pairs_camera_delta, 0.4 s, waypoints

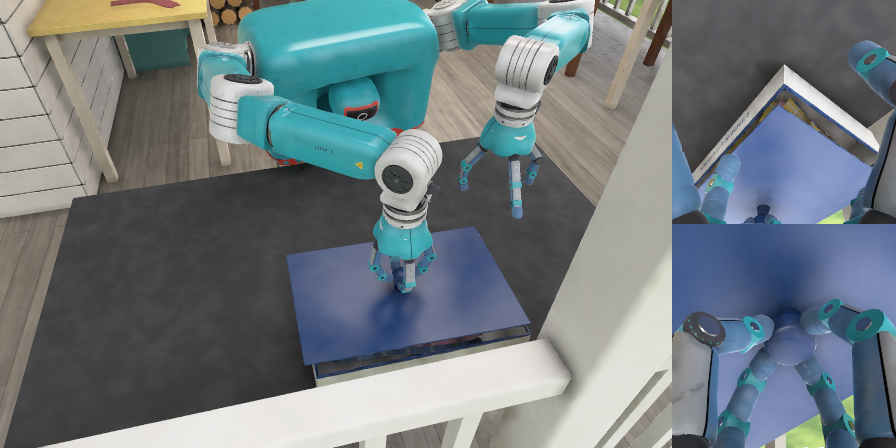R 99 79 759, 3 72 69, 19 67 -71, 23, tips 0 -17 122, 23 0 122, 0 19 122, -14 0 122. L 278 -73 840, 3 73 69, 99 -9 5, 100, tips 0 57 123, 96 0 108, 0 -56 123, -92 0 112. Base. Camera 719, -3 -73 -69

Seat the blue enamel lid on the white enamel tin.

R: position x=-2 y=-2 z=-1 rotation rx=-0.1 ry=+0.1 rz=+0.0 grip=-15 thumb thumb_x=+0 thumb_y=+28 thumb_z=-20 index index_x=-41 index_y=+2 index_z=-34 middle middle_x=+0 middle_y=-39 middle_z=-33 ring ring_x=+36 ring_y=+2 ring_z=-30 | L: position x=-2 y=-1 z=+0 rotation rx=-0.1 ry=+0.1 rz=-0.1 grip=+1 thumb thumb_x=+0 thumb_y=-1 thumb_z=+0 index index_x=+0 index_y=+0 index_z=+0 middle middle_x=+0 middle_y=+0 middle_z=+0 ring ring_x=-4 ring_y=+0 ring_z=-3 | base forward=+0 left=-1 turn_left=+0.8
